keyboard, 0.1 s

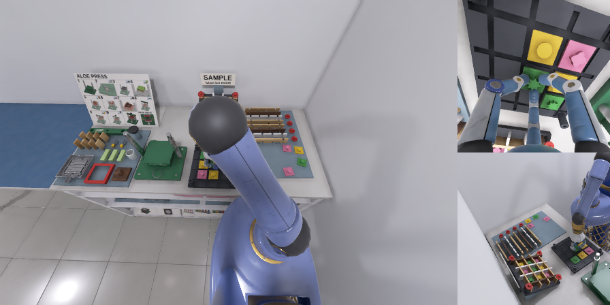R -72 685 384, 1 100 0, -95 1 30, 21, tips 0 -18 147, 16 9 146, -17 10 147. Base. Head 1 57. Camera 734, 0 84 54, 100 0 0

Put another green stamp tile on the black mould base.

> f2 x15
